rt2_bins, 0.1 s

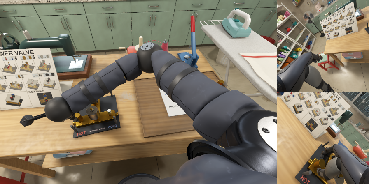R 509 60 82, 0 0 -100, 99 -12 0, 33, tips 14 22 124, 23 70 126, 6 71 125, -10 41 60, -22 40 53. L 291 466 314, 0 0 -100, -98 -18 0, 96, tips 15 12 123, 21 -106 124, 4 -106 125, -13 -107 122, -28 -104 102. Base. Head -30 50. Camera 117 -38 593, 56 -32 -77, -50 -87 0

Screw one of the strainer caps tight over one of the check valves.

0 128 128 128 128 129 170 168 128 128 128 128 128 128 128 128 128 128 128 128 128 128 128 128 128 128 128 128 128 0 128 128 128 128 128 128 128 128 128 128 128 128 128 128 128 128 128 128 128 128
